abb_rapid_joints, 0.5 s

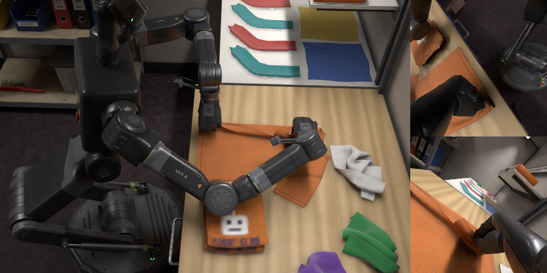R joints 64 36 -30 71 97 -78 -55, 614 -202 851, 11 33 -94, 30 89 35, 0, tips 15 43 124, 22 52 126, 4 49 126, -12 47 122, -28 49 109. L joints 98 9 -88 108 90 -82 -8, 341 -49 831, 13 43 -89, 26 85 45, 0, tips 16 -40 125, 22 -53 126, 5 -50 126, -12 -47 122, -28 -49 109. Torso joints 179. Base. Camera 53 -1154 2009, 17 66 -74, 97 -26 0
T_ROB_R: MoveAbsJ [63.9,36.0,-30.0,70.9,96.7,-77.8,-55.5], vmax, fine, tool0;
T_ROB_R: g_MoveTo 0.0;
T_ROB_R: Set_thumb [14.6,43.1,123.7];
T_ROB_R: Set_index [21.9,51.7,126.1];
T_ROB_R: Set_middle [3.6,48.8,126.2];
T_ROB_R: Set_ring [-12.5,46.8,122.0];
T_ROB_R: Set_little [-28.0,49.1,109.3];
T_ROB_L: MoveAbsJ [97.8,8.9,-87.7,108.4,90.2,-82.3,-7.7], vmax, fine, tool0;
T_ROB_L: g_MoveTo 0.0;
T_ROB_L: Set_thumb [15.6,-40.4,125.3];
T_ROB_L: Set_index [22.1,-52.7,126.4];
T_ROB_L: Set_middle [4.9,-49.9,125.9];
T_ROB_L: Set_ring [-12.5,-46.9,122.0];
T_ROB_L: Set_little [-27.9,-49.1,108.8];
Set_torso [179.4];
Set_base [0.0,0.0,0.0];

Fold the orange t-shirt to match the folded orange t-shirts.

T_ROB_R: MoveAbsJ [64.4,36.3,-30.8,70.8,97.3,-77.4,-55.5], vmax, fine, tool0;
T_ROB_R: Set_thumb [21.5,84.5,97.7];
T_ROB_R: Set_index [17.7,23.7,111.1];
T_ROB_R: Set_middle [5.5,33.7,117.2];
T_ROB_R: Set_ring [-12.5,47.6,122.0];
T_ROB_R: Set_little [-27.8,49.8,109.3];
T_ROB_L: MoveAbsJ [97.7,9.9,-86.9,109.0,90.5,-81.8,-8.2], vmax, fine, tool0;
T_ROB_L: g_MoveTo 0.5;
T_ROB_L: Set_thumb [21.5,-87.4,95.9];
T_ROB_L: Set_index [18.7,-24.7,112.0];
T_ROB_L: Set_middle [4.9,-35.9,117.5];
T_ROB_L: Set_ring [-12.5,-47.7,121.9];
T_ROB_L: Set_little [-27.8,-49.5,108.8];
Set_base [0.0,-0.1,0.0];
